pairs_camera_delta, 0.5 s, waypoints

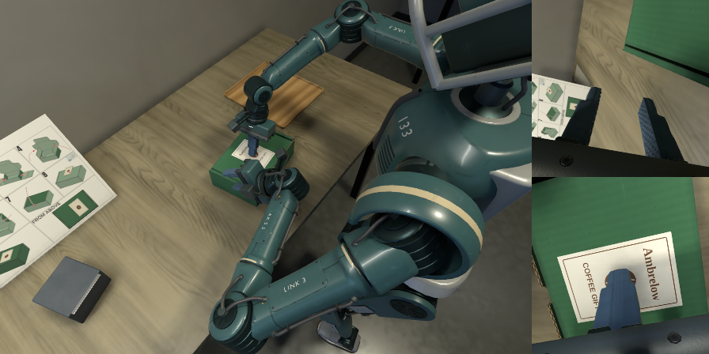R -40 -79 1002, -10 71 69, -86 -41 30, 0. L -88 7 867, -70 -5 72, 47 72 51, 40. Base. Camera 863, -2 -58 -81

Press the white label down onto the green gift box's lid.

R: position x=+16 y=+3 z=-13 rotation rx=-0.7 ry=-0.3 rz=+0.2 | L: position x=-12 y=+6 z=-9 rotation rx=-1.4 ry=+0.7 rz=-1.7 | base forward=+0 left=+0 turn_left=+0.0
